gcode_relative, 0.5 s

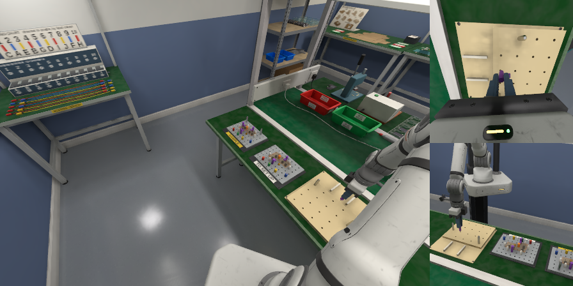R 520 -249 856, 0 0 -100, -83 55 0, 11. Base. Camera 0 175 1551, 66 22 -72, 31 -95 0

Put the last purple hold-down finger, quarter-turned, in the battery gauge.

G91 G1 X62.4 Y87.3 Z16.4 A0.3 B0.3 C23.3 S0.0
